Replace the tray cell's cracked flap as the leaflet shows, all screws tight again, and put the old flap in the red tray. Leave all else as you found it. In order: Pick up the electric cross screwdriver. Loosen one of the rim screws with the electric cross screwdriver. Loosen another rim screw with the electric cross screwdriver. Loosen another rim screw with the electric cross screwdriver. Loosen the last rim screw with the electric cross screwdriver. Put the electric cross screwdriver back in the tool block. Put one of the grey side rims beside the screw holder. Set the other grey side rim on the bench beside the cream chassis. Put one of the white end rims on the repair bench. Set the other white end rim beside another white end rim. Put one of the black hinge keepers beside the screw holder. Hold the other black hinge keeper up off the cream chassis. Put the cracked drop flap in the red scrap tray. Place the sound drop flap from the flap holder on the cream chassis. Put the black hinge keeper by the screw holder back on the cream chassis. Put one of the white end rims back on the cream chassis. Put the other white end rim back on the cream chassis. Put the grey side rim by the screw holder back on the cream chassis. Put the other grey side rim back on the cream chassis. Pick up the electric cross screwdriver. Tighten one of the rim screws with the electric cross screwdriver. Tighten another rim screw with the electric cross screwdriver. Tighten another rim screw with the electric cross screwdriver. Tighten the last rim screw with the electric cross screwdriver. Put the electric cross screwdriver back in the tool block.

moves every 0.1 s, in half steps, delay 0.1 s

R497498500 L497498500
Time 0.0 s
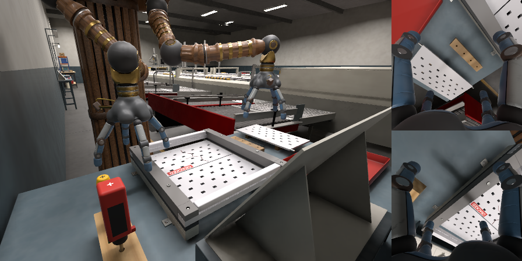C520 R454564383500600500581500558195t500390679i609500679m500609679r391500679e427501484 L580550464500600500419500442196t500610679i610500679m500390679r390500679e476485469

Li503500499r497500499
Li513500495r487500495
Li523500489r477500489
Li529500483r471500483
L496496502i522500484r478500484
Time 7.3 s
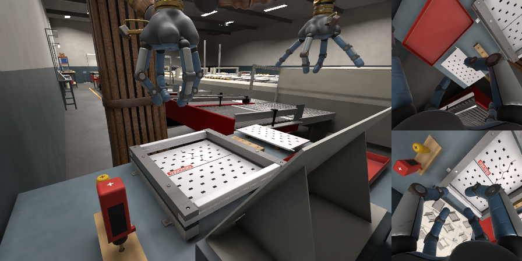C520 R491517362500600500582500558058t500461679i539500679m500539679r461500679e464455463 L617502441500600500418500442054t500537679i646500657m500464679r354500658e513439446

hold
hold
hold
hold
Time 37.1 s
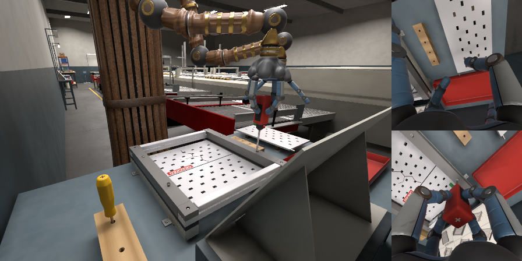C520 R565538420499600500557500418035t500471678i531499678m500526678r476499678e464452444 L602544485500600500542500591054t500537679i644500659m500463679r354500658e506486525

R496514502
R496510502
hold
hold
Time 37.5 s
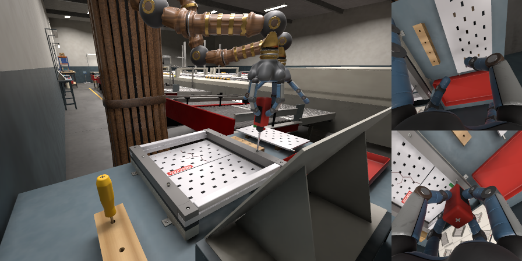C520 R565539420500600500557500418035t500471678i531499678m500526678r476499678e465451443 L602544485500600500542500591054t500537679i644500659m500463679r354500658e506486525

Rt501522488m502471483
hold
hold
hold
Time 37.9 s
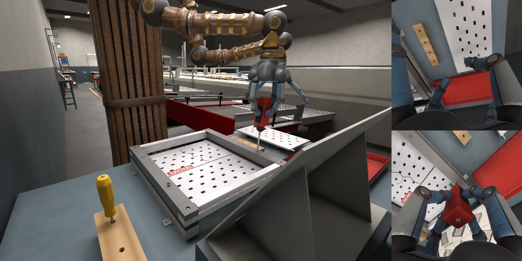C520 R566539420500600500557500418035t500472678i531499678m500526678r476499678e465451443 L602544485500600500542500591054t500537679i644500659m500463679r354500658e506486525

hold
R492508500
hold
R493508502
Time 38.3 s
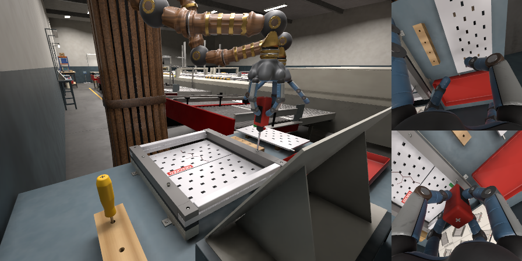C520 R565538420500600500557500418035t500472678i531499678m500526678r476499678e465451443 L602544485500600500542500591054t500537679i644500659m500463679r354500658e506486525

hold
hold
hold
R492508500
